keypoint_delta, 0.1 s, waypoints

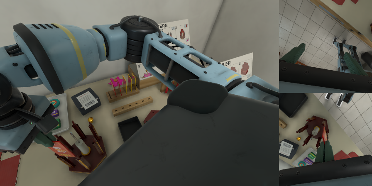R -237 329 139, 0 100 0, -9 0 -100, 2. L -434 247 -215, -1 100 0, 71 0 71, 110. Base. Head -45 46. Camera 1393, 0 72 69, 100 0 0

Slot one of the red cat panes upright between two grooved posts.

R499515499502500496502500505 L499499500502500501502501501 B500500500 E501500
